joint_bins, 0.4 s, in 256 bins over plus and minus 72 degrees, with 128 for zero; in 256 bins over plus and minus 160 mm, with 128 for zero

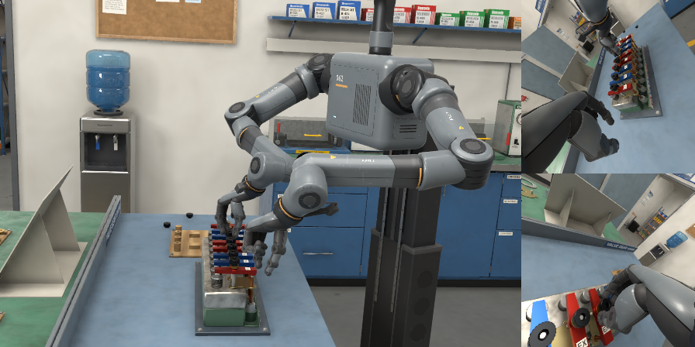R joints 57 24 -85 100 45 -114 159, 467 -33 182, 0 -1 -100, 33 -94 1, 21, tips 16 28 124, 25 66 124, 6 65 124, -13 42 57. L joints 15 65 -24 103 90 -58 -60, 539 300 217, 17 4 -98, -25 97 0, 13, tips 16 -26 123, 25 -67 125, 6 -43 74, -13 -40 67. Torso joints 891. Base. Camera 1129 1417 719, -44 -87 -23, -89 45 5

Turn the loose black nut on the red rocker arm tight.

139 150 104 153 100 164 84 59 128 128 127 128 128 128 128 129 128 128 128 128 128 128 128 128 128 128 128 34 128 128 128 128 128 128 128 128 128 128 128 128 127 128 128 128
